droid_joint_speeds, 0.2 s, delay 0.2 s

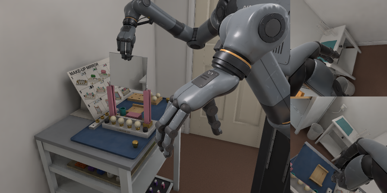R joints -8 60 30 120 93 -90 -40, 445 -410 1148, 9 -4 -100, 54 84 1, 0, tips 17 37 123, 24 54 124, 6 53 124, -14 43 57. L joints 5 1 -12 140 -7 -109 10, 453 203 1114, 0 0 -100, -100 0 0, 96, tips 17 13 122, 29 -106 123, 6 -107 125, -18 -107 121. Torso joints 783. Camera 627 522 1346, -24 -89 -38, -96 28 -4

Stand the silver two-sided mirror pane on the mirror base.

[-0.03, -0.03, -0.01, 0.00, -0.03, 0.03, 0.14, 1.00, 0.000, 0.000, 0.000, 0.000, 0.000, 0.000, 0.000, 0.000, 0.000, 0.000, 0.000, 0.000, 0.01, 0.00, -0.01, -0.01, -0.01, 0.00, 0.01, 0.00, 0.000, 0.000, 0.000, 0.000, 0.000, 0.000, 0.000, 0.000, 0.000, 0.000, 0.000, 0.000, 0.000]
